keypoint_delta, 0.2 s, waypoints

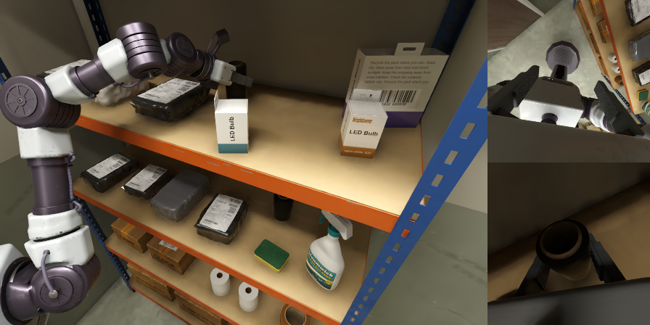R -13 257 709, 61 47 63, 72 0 -69, 57. L -628 318 435, 0 100 0, 96 0 29, 104. Camera 1686, -1 62 79, 100 2 0

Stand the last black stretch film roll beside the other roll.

R500500501529501472471501527 L500500500500500500500500500
